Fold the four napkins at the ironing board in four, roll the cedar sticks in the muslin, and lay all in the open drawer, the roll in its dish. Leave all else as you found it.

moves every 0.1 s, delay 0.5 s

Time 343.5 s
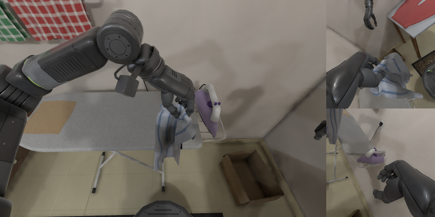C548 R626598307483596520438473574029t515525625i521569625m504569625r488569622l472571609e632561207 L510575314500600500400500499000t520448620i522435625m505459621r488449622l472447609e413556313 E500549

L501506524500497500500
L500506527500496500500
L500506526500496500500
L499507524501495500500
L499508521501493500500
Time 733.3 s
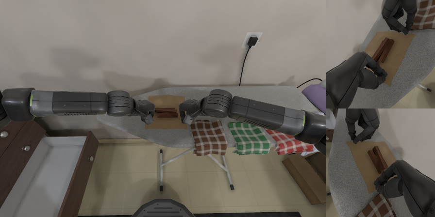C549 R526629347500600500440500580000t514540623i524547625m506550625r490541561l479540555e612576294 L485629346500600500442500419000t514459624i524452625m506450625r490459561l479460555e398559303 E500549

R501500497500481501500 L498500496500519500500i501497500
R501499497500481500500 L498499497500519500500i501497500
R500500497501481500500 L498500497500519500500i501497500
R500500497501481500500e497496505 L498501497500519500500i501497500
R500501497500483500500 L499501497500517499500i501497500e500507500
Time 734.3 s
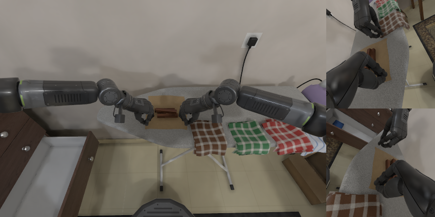C549 R527627344500600500404500527000t514540624i524548625m506550625r490541561l479540555e614571294 L483627344500600500404500471000t514459624i524452625m506450625r490459561l478460555e396553302 E500549

L500500499501501500500i501497500
hold
Li501497500
hold
Lt500498500i501498500
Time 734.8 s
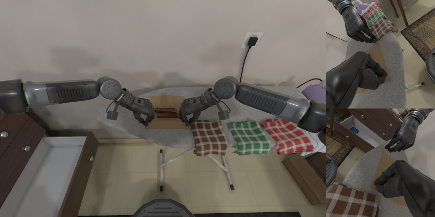C549 R528627343499600500400499508000t514540624i524548625m506550625r490541561l479540555e612572296 L483627343501600500401501490000t514459623i524452625m506450625r490459561l478460555e397556302 E500549

Lt500507502i504478505m500493502r499501502l501501501
Lt498529504i505461504m501472505r499502525l503505513
Lt496547501i499448500m501454503r497478554l501496539
Lt501542499i495461496m497455499r496445558l496464551
Lt502529495i495478495m497472497r498433535l492434534
Lt503514496i496491497l493440510
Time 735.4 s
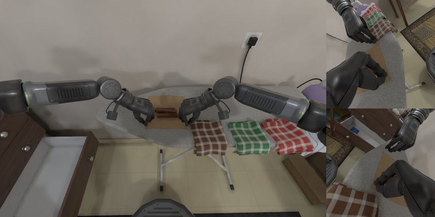C549 R527627343500600500400500508000t514540624i524548625m506550625r490541561l479540555e612572296 L483627343501600500400501491000t514460623i524452625m506450625r490459561l478460555e397556302 E500549

Lt501507498m499493498
Lr500493499l499489495
Ri501502500 Ll500496498
Rt501500500i502509503m500501501 Lt500499500
Rt500485503i504526505m501513504r500496509l501498503
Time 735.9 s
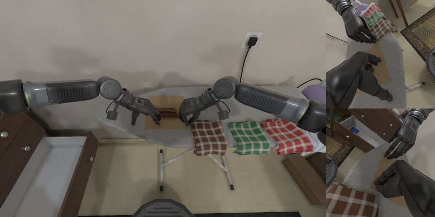C549 R527627343500600500400500508000t514540624i524548625m506550625r490541561l479540555e612572296 L483627343501600500400501491096t514509624i523398626m504399627r487405624l475417609e397556302 E500549

Rt499462503i502546503m500534505r499505539l502496522 Lt501499500
Rt500453500i500548498m499546502r497538559l499513546
Rt502465497i496530496m497542497r496565550l492548548
Rt501477495i496518496r499557524l491567525
Ri496509497m499512496l494547505
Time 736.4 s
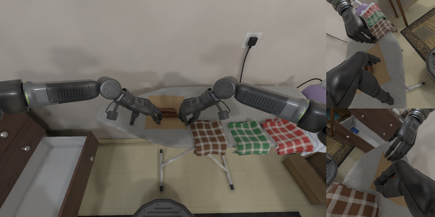C549 R527627343500600500400500508000t515540624i525551626m506551625r490541561l479540555e612572296 L483627343501600500400501491096t514513623i521396625m504393626r487393622l472395602e397556302 E500549

Rt500494498r500513498l499523494
Rl500508496
Rt500504501i500497500m500496500r500500499l501499501 Lt500490502i500504501m500504500r500504500l500503502
Rt500510502i500490501m500490501r500491499l500493503 L501501500t500484502i500509501m500510500r500510500l500507504
R498501499t500515502i500489501m500487501r500489500l500490504 L501501500500499501500t500483501i500511500m500512499r500512500l500509505
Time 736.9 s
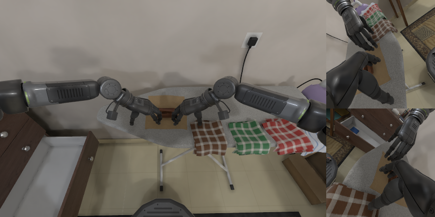C549 R527627343500600500400500508096t515490624i523600626m504603626r487597624l472590608e612572296 L483627343501600500400501491096t515512623i521396625m504393626r487393622l472395602e397556302 E500549

R497501500t500515501i500492499m500488500r500489500l500493503 L503502500t500487500m500511500r500511500l500509504
R496501500t500512500i500492499m500489500r500488500l500492502 L504502499t500489500i500508499m500512500r500511500l501510504
R496501500t500510500i500491500m500489500r500489500l500489501 L504502500t500487500i500511500m500512500r500511500l501509502
R496502500t500512500i500488500m500488500r500489500l500487501 L504502500t500491500i500512500m500512500r500511500l500511501
R496502500t500511500i500488500m500489500r500489500l500496500 L504502500t500494500i500512500m500512500r500512500l500512500
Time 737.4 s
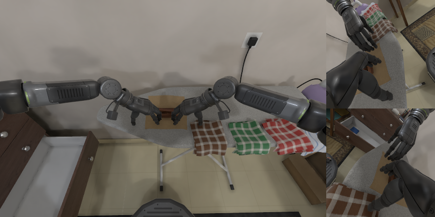C549 R527627343500600500400500508090t515493624i521597627m504599626r487599622l472596607e612572296 L483627343501600500400501491085t515501625i521403627m504400626r487400622l472400605e397556302 E500549

R496503499i500495500m500494500r500495500l500496500 L504502500t500497500i500505500m500505500r500505500l500505500
R496502499501500499500t500502500i500495500m500496500r500496500 L503502500i500504500m500505500r500505500l500504500
R496503499t500499500i500499500m500499500 L503502500500500500500t500498500m500501500r500503500
R496502499500500500500t500504499i500495499m500497499 L503503499t500502500i500501500r500501500l500501500
R497503499t500500499i500499500m500499500 L503504499t500498500i500502500m500501500r500501500l500501500
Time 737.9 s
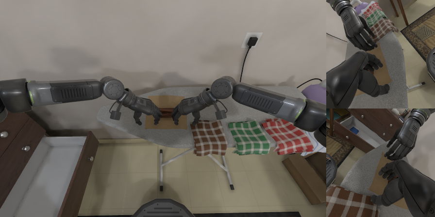C549 R525628344500600500400500508054t515512625i521582626m504581626r487582622l472580609e610572297 L485628344500600500401500490050t515483624i521419625m504418625r487417622l473416609e399556304 E500549

R497503500t500501500l500501500 L503504499t499500500i500501500r500501500
R497504500l501500500 L503504500
R497504499 L503504499
R497505499 L503504499
R497505499 L503505499
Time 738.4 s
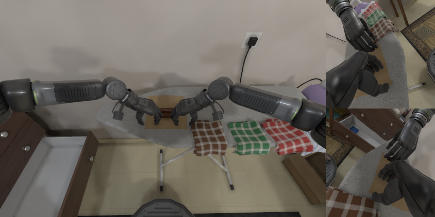C549 R524629344500600500400500508041t515518624i521575625m504575625r487576622l472577609e609572298 L486629344500600500401500490043t515482624i521424625m504424625r487423622l472422609e400557305 E500549

R497505499 L502505499
R498505499 L502505499
R498504499 L501504499
R499503499 L501503499
R499502499 L501502499
